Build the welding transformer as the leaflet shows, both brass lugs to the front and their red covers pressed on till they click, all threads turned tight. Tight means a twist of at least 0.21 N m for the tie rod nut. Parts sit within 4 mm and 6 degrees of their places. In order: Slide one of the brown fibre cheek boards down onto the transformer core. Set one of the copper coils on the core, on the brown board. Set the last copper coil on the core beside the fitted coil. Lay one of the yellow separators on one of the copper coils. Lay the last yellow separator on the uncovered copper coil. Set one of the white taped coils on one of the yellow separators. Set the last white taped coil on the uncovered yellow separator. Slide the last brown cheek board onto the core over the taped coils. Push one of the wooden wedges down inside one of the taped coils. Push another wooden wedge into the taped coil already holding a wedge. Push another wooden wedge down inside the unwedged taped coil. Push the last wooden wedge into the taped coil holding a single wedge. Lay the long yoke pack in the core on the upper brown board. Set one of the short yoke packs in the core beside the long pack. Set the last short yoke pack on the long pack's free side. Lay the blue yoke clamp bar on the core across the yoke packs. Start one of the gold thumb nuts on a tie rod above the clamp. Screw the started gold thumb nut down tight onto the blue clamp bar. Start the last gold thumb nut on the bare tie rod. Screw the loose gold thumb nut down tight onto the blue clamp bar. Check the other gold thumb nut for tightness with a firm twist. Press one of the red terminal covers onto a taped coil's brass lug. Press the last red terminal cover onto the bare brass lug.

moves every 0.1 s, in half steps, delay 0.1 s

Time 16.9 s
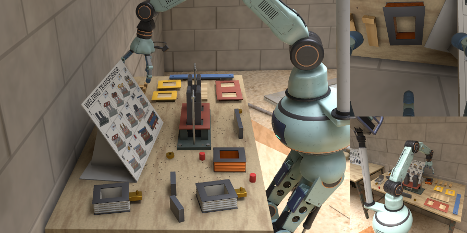C525 R454660682485599499461493408121t500430647i558534647m441534647e543567666

R451596509499496480500t500502500
R457594496501502482500
R472576490502506488500i496498500m503498500
R487554492503506493500t500506501i490494501m510494501
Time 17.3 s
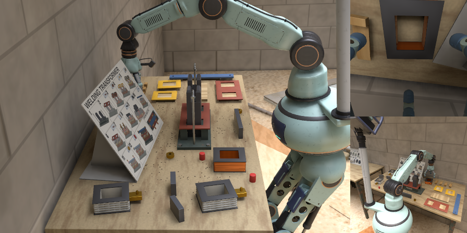C525 R446678682498600499461498408118t500432647i558533647m442533647e530586668

R495524495t500501500i501501500m499500500
R500508498
Rt500498499
hold
